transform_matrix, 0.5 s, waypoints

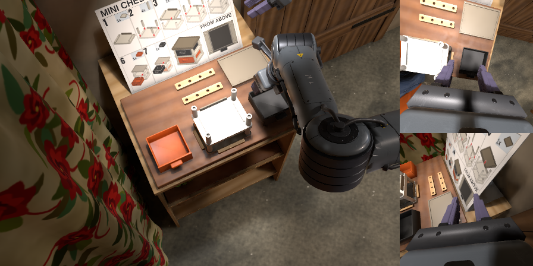R 485 -257 920, 78 21 -59, 26 -97 1, 34. L 431 35 949, 18 -29 -94, -85 -52 0, 56. Base. Camera 495 607 1887, 10 -40 -91, -99 -10 -7
right matrix: 0.565 0.260 0.783 0.485 0.157 -0.966 0.207 -0.257 0.810 0.006 -0.587 0.920; gripper: 0.034
left matrix: 0.488 -0.855 0.176 0.431 -0.804 -0.519 -0.289 0.035 0.339 0.000 -0.941 0.949; gripper: 0.056
base: 0.000 0.000 0.000

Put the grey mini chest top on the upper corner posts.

right matrix: 0.560 0.459 0.690 0.521 0.290 -0.889 0.355 -0.213 0.776 0.001 -0.631 0.860; gripper: 0.000
left matrix: 0.488 -0.854 0.178 0.440 -0.803 -0.520 -0.290 -0.045 0.340 -0.002 -0.940 0.879
